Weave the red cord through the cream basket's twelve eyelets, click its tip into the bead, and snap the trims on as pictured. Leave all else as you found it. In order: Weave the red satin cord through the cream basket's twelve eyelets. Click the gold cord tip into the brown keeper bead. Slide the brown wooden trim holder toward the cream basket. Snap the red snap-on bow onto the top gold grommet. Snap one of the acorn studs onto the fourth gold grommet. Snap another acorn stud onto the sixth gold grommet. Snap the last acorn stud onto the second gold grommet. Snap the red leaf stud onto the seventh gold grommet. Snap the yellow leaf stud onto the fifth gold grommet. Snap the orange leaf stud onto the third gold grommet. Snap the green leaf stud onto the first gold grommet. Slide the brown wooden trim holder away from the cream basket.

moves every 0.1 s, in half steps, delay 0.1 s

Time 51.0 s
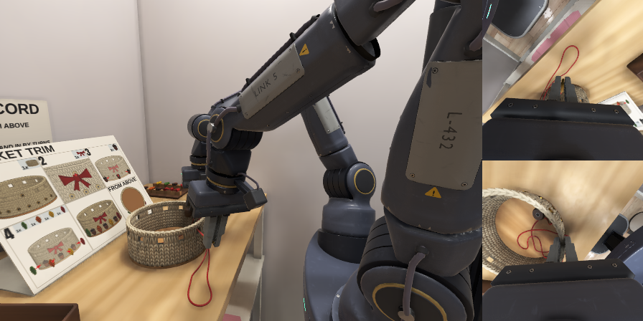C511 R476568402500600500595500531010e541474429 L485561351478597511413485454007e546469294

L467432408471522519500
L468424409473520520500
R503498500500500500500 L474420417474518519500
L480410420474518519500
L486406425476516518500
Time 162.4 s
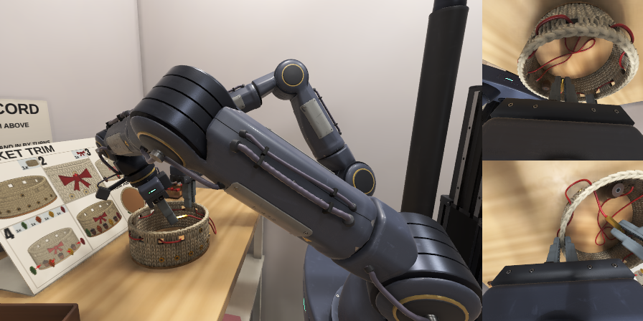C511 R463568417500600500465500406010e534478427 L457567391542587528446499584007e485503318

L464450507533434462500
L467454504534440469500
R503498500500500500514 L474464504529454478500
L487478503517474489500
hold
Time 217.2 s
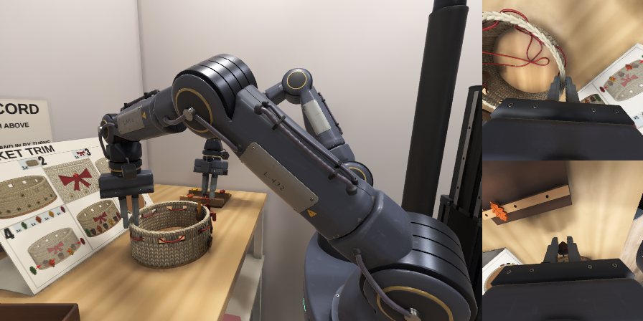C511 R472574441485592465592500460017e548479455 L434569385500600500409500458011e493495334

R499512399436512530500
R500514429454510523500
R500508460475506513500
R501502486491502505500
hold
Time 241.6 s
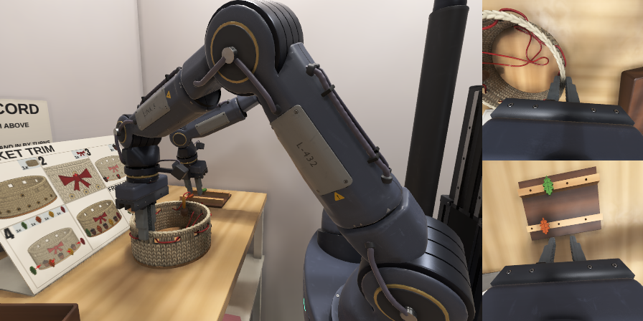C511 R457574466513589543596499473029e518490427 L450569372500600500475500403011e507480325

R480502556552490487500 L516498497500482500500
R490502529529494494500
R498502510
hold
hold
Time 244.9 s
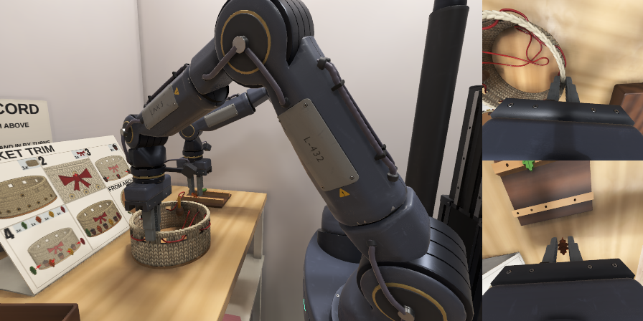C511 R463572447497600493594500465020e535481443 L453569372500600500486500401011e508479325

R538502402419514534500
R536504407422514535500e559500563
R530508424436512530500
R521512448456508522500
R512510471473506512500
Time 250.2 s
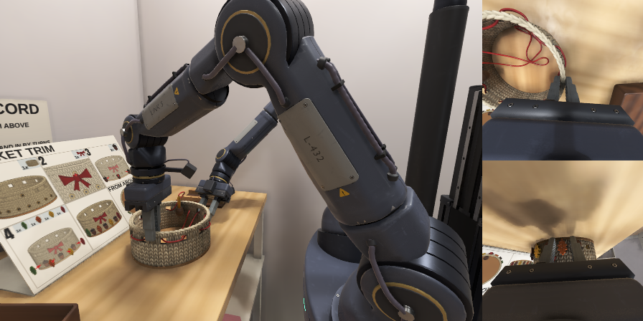C511 R471583424468571437589500454028e545485462 L452569372500600500486500401011e508479325

R498478562533494483500 L513498497500486500500
R491476589553490473500 L520498496500478500500
R489476617571488469500 L524498498500472500500
R486476632579486467500 L531498500500464500500
R486478635581486468500e440506435 L535498502500458500500
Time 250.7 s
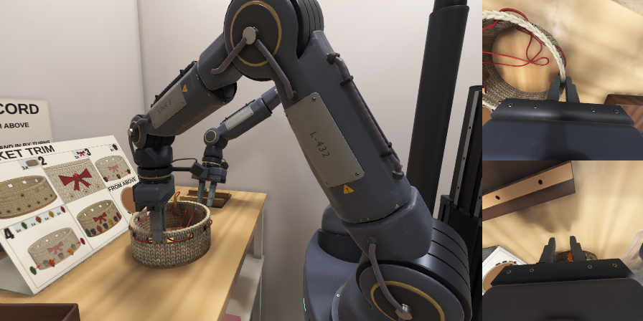C511 R468577449491597478593500463028e540480449 L458569372500600500508500400011e512477325

R487482634582488470500 L537498503500456500500
R486484632583488471500 L535498507500458500500
R486488632585486473500 L532498510500462500500
R487490627583486477500 L526498509500468500500
R488494604570488483500 L521498506500476500500
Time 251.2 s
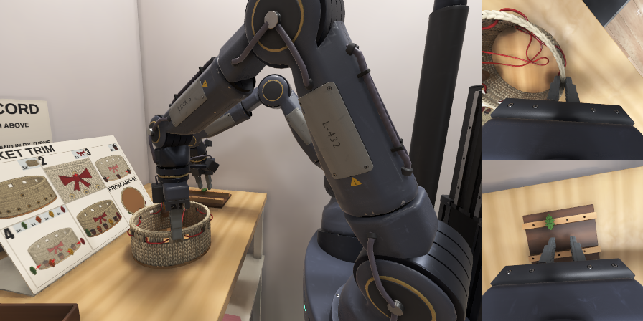C511 R464574485514586550597500474028e523487434 L466569374500600500544500410011e518474326

R492500575551490489500 L514498504500482500500
R495502541529494494500 L508498504
hold
hold
L502498499
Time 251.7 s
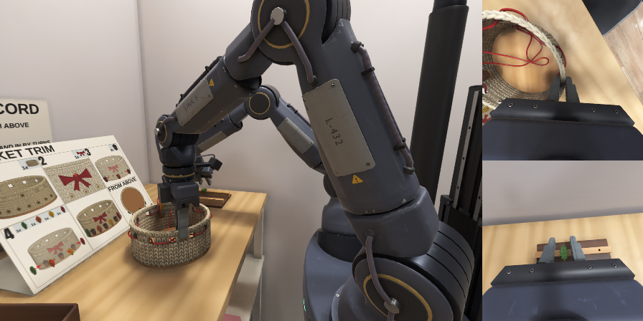C511 R463574495515571569598500478028e517492429 L468569375500600500551500414011e519473327

hold
R500504494
R499510490
R498514486
R500514487
R501514492
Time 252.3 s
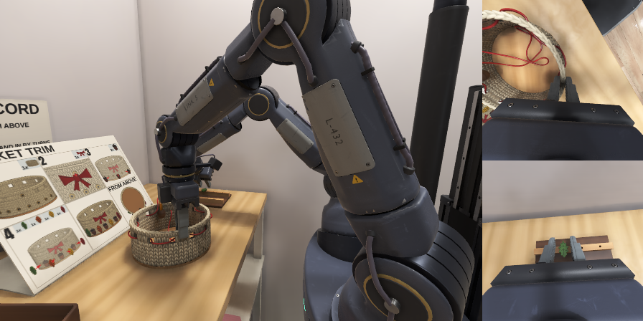C511 R462577493515571569598500478028e516493428 L468569375500600500550500414011e519473327

R502512496
R502508499
R502506499500500500472
hold
hold
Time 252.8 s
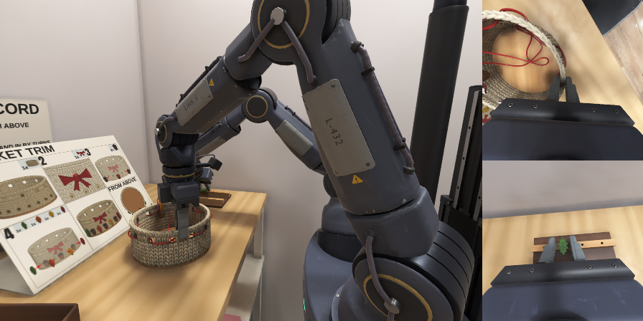C511 R462579492515571569598500478028e515494428 L468569375500600500550500414011e519473327

hold
hold
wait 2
R503492500
R503486500
R500478500
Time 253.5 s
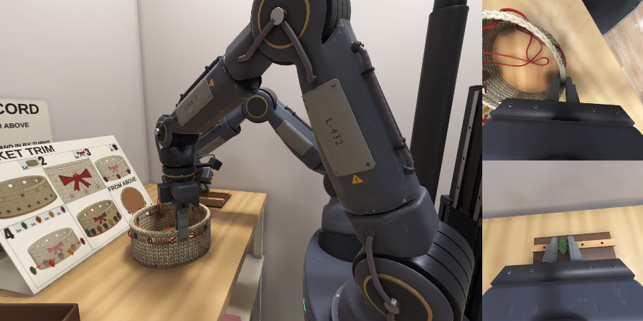C511 R463579492515571569598500478021e515494428 L468569375500600500550500414011e519473327

R500474494498500501500
R505474472483504504500
R509480445465506508500
R513486413444510514500
R518490385426512521500
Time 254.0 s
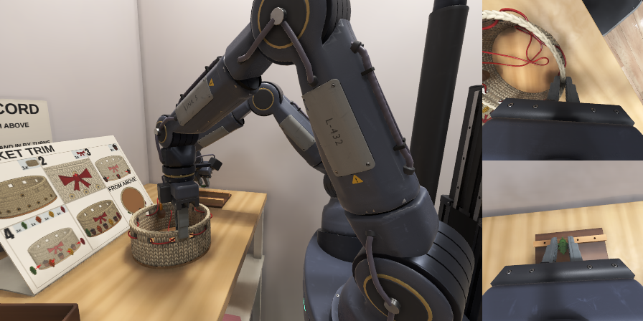C511 R463573484514582556597500476021e523487433 L468569375500600500550500414011e519473327

R519492374418514524500
R518496372418514527500e566470554
R517498368415514530500
R518500370416514531500
R518502370418514533500
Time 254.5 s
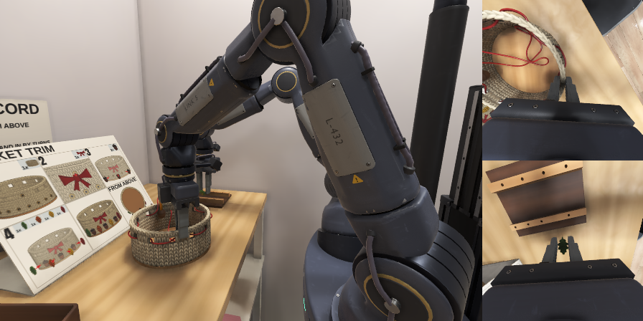C511 R468572451494599485593500464021e542478447 L468569375500600500550500414011e519473327

R518506375423514533500
R513508400438512529500
R509512427454510523500
R508508459475506513500
R504504486
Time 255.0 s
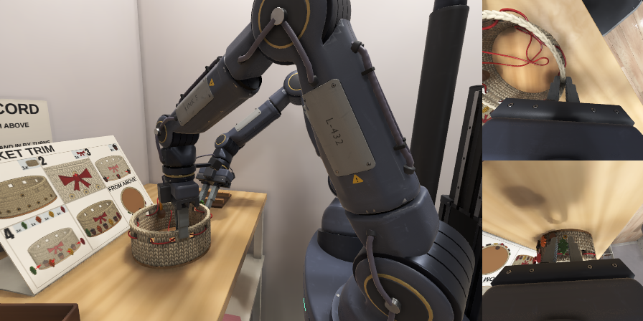C511 R471575425468572438589500454021e549481459 L468569375500600500550500414011e519473327

hold
hold
R500512497
R498526494500498500500
R495536491
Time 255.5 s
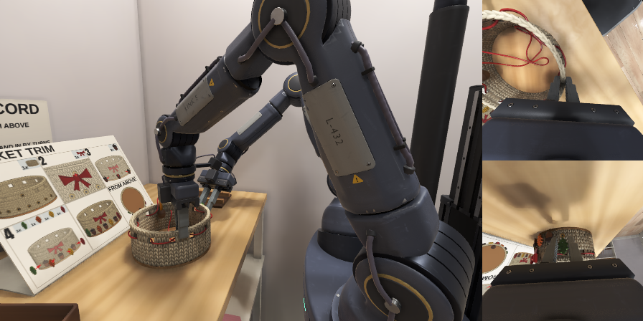C511 R471577424467571438589500454021e547482460 L468569375500600500550500414011e518473327

R494534490500498500500
R495524488
R497510490
R499502493
hold
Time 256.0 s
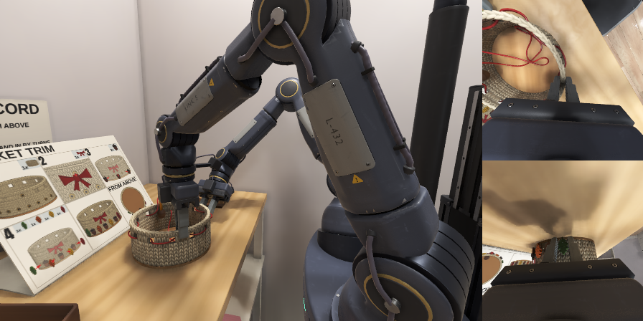C511 R469583422468571437589500455021e543485461 L468569375500600500550500414011e519473327

hold
hold
R500500494
R498500491
R497500490
R497500490
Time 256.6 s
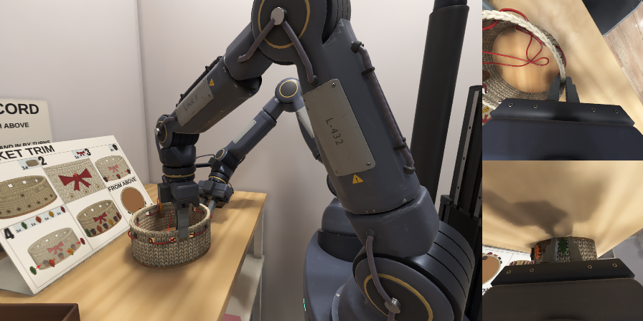C511 R469583421468571437589500455021e542486461 L468569375500600500550500414011e519473327

R497500487e489502491 L503498500
R494500484 L505500503
R492500478 L506500508
R492500478 L506502510
R493500477 L507502515
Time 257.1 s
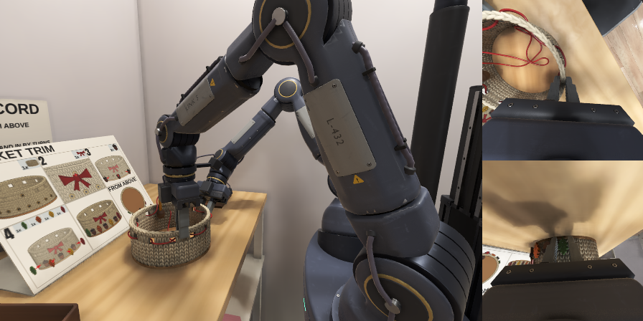C511 R468583419468571438589500455021e541485459 L468569374500600499552499414011e519473327

R495500475 L507504515
R495500475
L506504516
hold
hold
R501500483 L503502513
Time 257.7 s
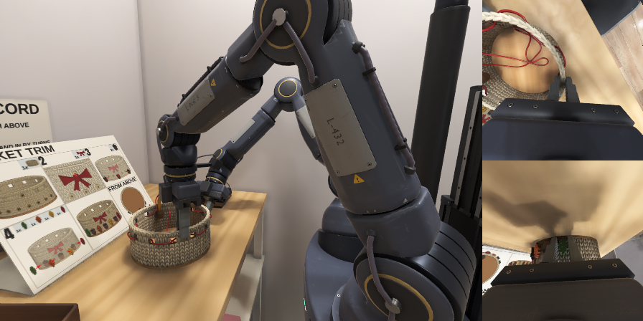C511 R467583419468572438589500454021e541485459 L468569374500600499552499414011e519473328

R505500490 L502500509
R509502498 L501500504
R511502504 L500498500
hold
R507502502
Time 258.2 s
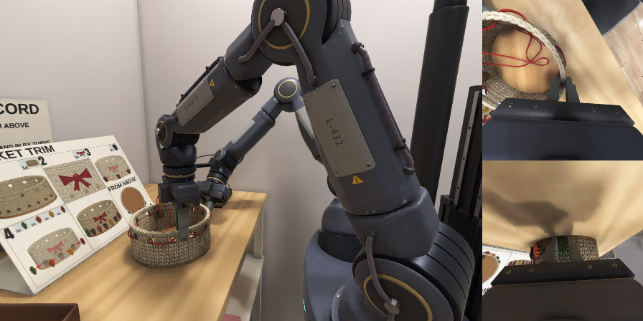C511 R468583419468571437589500454021e542486460 L468569375500600500550500414011e519473327

hold
hold
R504502499
R503502497500498500510
R502502496500498500508
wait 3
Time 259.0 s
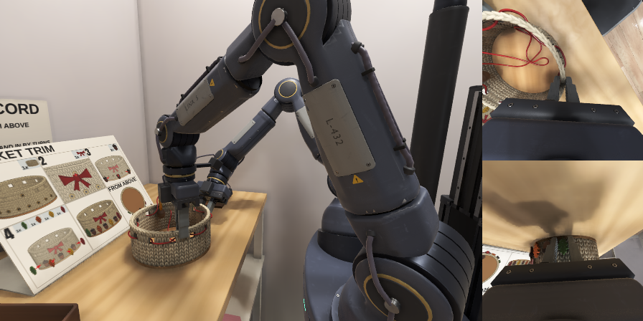C511 R468583419468570437589500455030e541486460 L468569375500600500550500414011e519473327

hold
R503498500
R505496506
R509496514
R514494522
